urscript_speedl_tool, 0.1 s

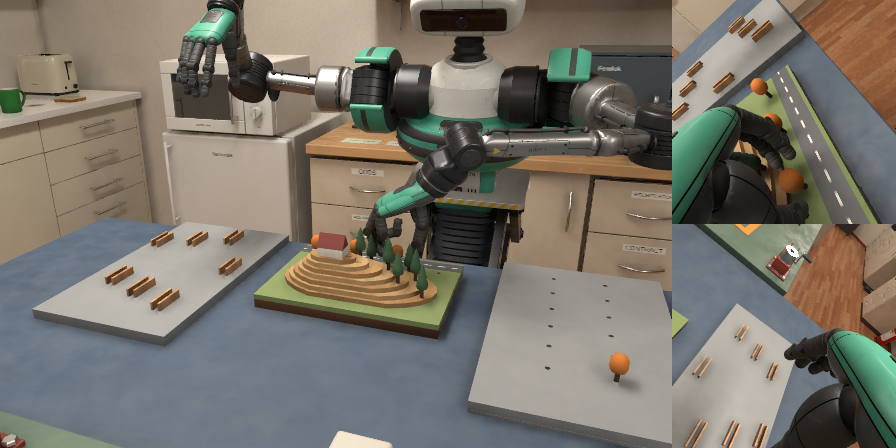R -215 129 1084, -1 100 0, -36 0 -93, 96, tips 15 -12 123, 21 106 124, 4 106 125, -13 107 122, -28 104 102. L 100 393 929, -2 100 3, 94 2 -35, 37, tips 15 -21 124, 24 -73 125, 6 -72 125, -10 -42 59, -22 -40 54. Base. Camera 453, -1 35 94, 100 2 0

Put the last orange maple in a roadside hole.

speedl(in_tool([0.000, 0.000, 0.000, 0.00, 0.00, 0.00]), a=5) # right
rq_move(0) # right
set_thumb([0.000, 0.000, 0.000]) # right
set_index([0.000, 0.000, 0.000]) # right
set_middle([0.000, 0.000, 0.000]) # right
set_ring([0.000, 0.000, 0.000]) # right
set_little([0.000, 0.000, 0.000]) # right
speedl(in_tool([0.000, 0.000, 0.000, 0.00, 0.00, 0.00]), a=5) # left
rq_move(143) # left
set_thumb([0.000, 0.000, 0.000]) # left
set_index([0.000, 0.000, 0.000]) # left
set_middle([0.000, 0.000, 0.000]) # left
set_ring([-0.005, -0.008, 0.014]) # left
set_little([0.000, 0.000, 0.000]) # left
set_base([0.000, 0.000, 0.00])
